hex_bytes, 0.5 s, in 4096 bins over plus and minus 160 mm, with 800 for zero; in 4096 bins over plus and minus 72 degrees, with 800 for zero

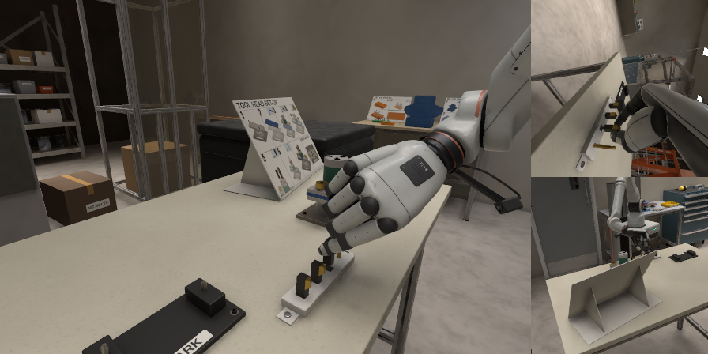R 107 234 396, -57 74 36, -62 -10 -78, 0, tips 21 53 176, 23 81 178, 9 63 90, -14 60 80, -31 59 72. Base. Camera 296, 0 30 95, 100 0 0

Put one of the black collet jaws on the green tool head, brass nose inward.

77F81276B800800800FFF800800800800800800800800800800800800800800800800800800
